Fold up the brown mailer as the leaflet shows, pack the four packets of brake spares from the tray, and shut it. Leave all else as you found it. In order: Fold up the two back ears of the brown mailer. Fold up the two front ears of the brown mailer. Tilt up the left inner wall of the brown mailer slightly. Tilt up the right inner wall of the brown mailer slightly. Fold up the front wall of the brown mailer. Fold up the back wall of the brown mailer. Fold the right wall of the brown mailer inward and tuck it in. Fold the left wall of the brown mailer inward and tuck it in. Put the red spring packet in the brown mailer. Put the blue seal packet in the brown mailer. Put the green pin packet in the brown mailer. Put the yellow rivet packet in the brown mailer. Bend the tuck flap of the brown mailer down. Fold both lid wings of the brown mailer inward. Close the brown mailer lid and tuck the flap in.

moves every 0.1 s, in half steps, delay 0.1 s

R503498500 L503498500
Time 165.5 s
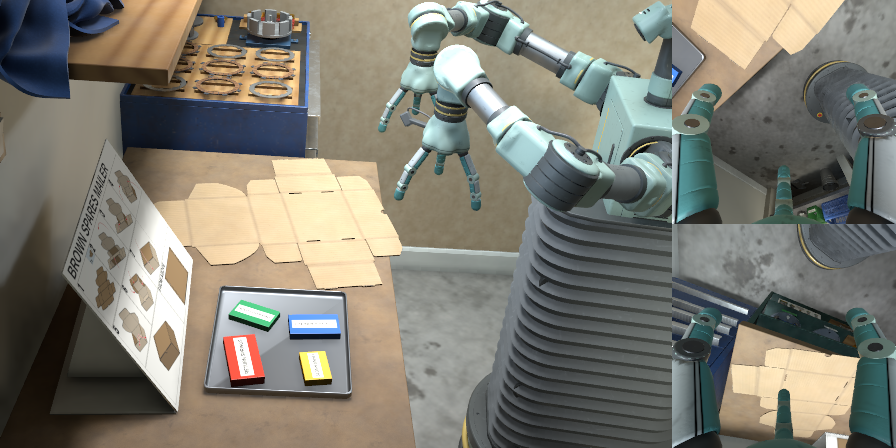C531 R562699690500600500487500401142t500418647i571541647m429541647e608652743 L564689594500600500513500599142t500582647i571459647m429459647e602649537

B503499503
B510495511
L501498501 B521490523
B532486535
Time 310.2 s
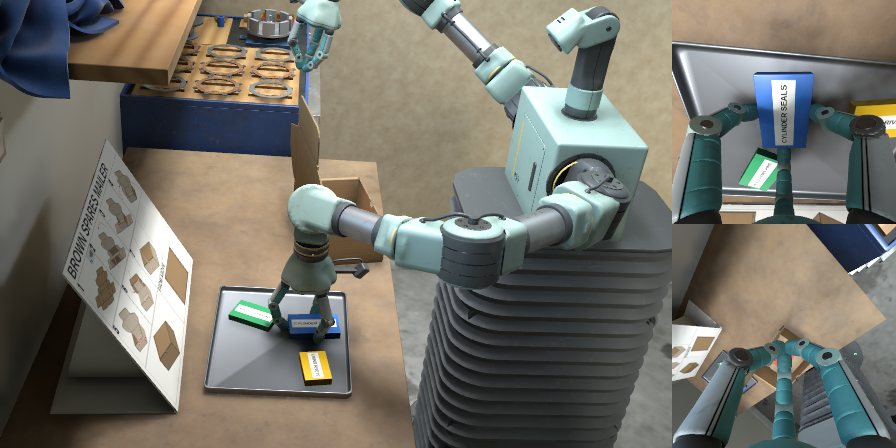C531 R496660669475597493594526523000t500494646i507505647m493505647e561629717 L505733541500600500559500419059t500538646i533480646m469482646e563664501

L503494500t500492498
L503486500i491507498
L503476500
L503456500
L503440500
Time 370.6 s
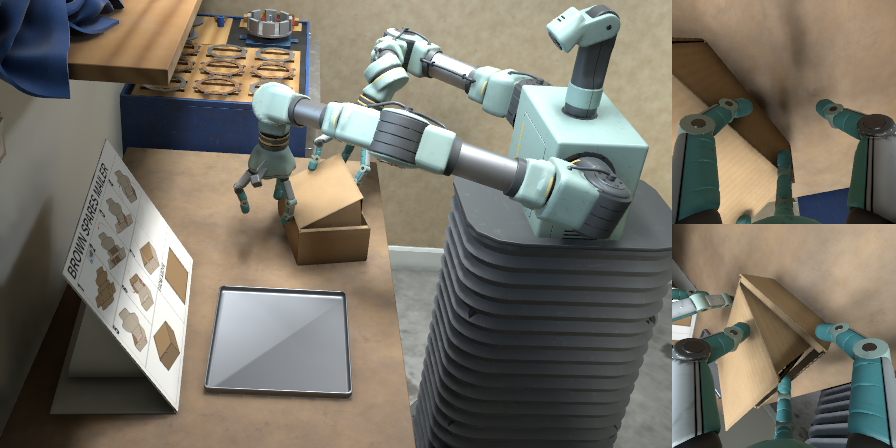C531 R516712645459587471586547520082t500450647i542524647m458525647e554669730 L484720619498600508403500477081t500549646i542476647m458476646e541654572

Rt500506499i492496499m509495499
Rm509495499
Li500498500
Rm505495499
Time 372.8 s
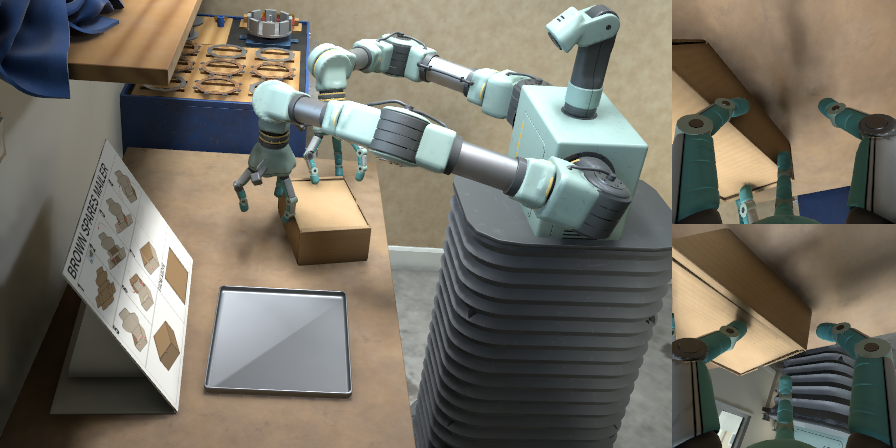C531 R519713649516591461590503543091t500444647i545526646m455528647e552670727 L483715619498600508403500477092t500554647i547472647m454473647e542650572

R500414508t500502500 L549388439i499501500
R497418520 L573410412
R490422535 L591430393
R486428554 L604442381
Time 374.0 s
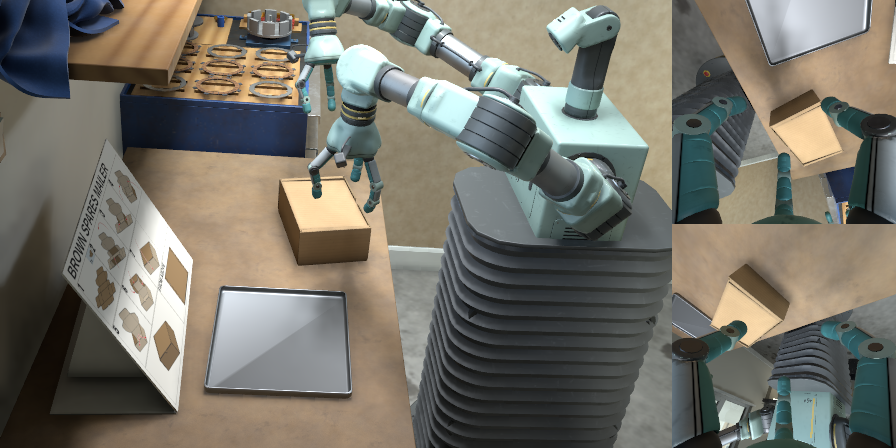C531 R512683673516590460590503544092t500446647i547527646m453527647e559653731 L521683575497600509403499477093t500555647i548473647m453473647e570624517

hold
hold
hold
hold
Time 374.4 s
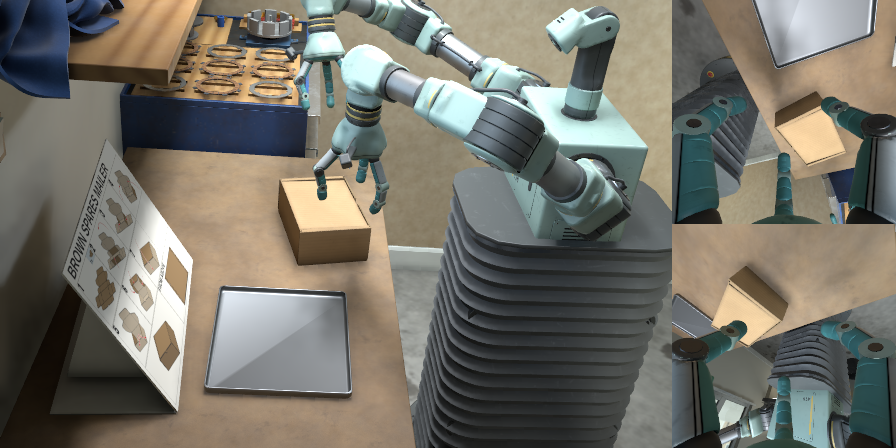C531 R511683674517590460590503544092t500446647i547527646m453527647e560652731 L522683574498600508403500477093t500555647i548473647m453473647e571623516

hold
hold
L501498499
hold
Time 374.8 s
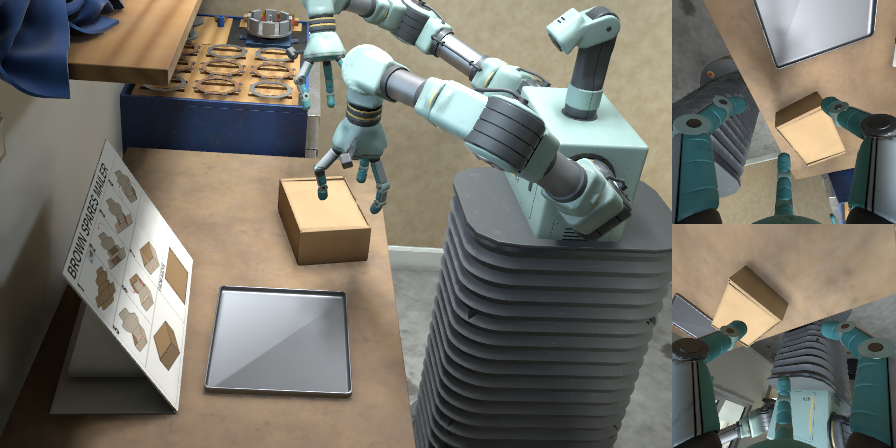C531 R512683674516590460590503544092t500446647i547527646m453527647e560652731 L523683574498600508403500477093t500555647i548473647m453473647e571623516

hold
hold
hold
hold
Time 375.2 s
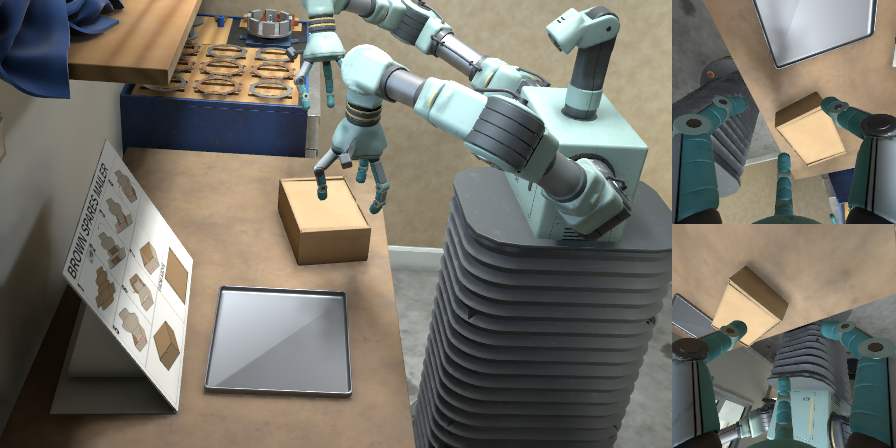C531 R512683674516590460590503544092t500446647i547527646m453527647e560652731 L523683574498600508403500477093t500555647i548473647m453473647e571623516

hold
hold
hold
hold
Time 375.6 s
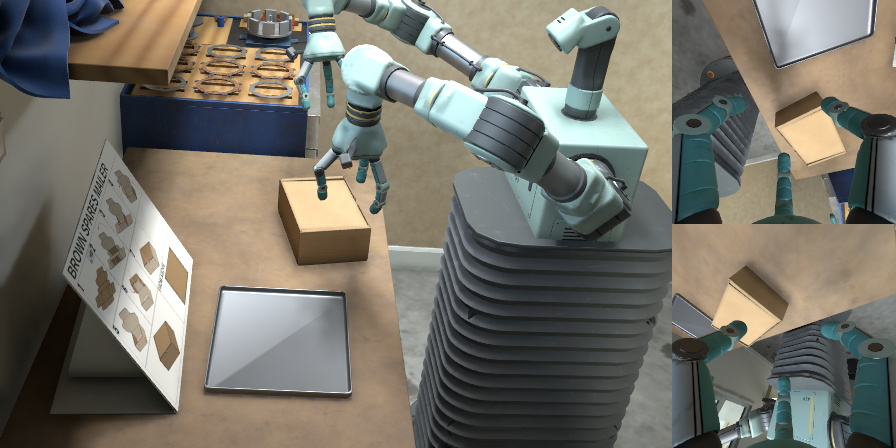C531 R512683674516590460590503544092t500446647i547527646m453527647e560652731 L523683574498600508403500477093t500555647i548473647m453473647e571623516

done
